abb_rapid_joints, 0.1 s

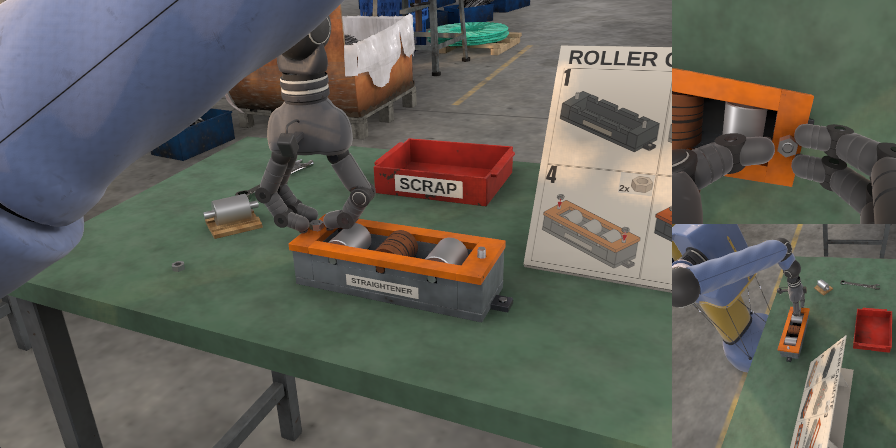R joints 127 30 -116 123 -68 23 67, 621 -98 921, 0 0 -100, -38 92 0, 16, tips 0 -20 158, 15 19 160, -15 18 160. Torso joints 514. Base. Camera 63 -713 1306, 63 65 -42, 69 -72 -8
MoveAbsJ [126.8,30.4,-116.1,122.9,-67.8,22.8,67.2], vmax, fine, tool0;
g_MoveTo 16.1;
Set_thumb [0.0,-20.2,158.1];
Set_index [15.2,18.6,160.0];
Set_middle [-15.2,18.3,160.1];
Set_torso [514.4];
Set_base [0.0,0.0,0.0];

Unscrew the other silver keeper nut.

MoveAbsJ [125.9,30.8,-114.7,123.1,-69.0,22.5,91.7], vmax, fine, tool0;
g_MoveTo 15.9;
Set_thumb [0.0,-20.9,158.1];
Set_index [15.2,18.7,159.9];
Set_middle [-15.2,19.2,160.0];
Set_torso [513.4];
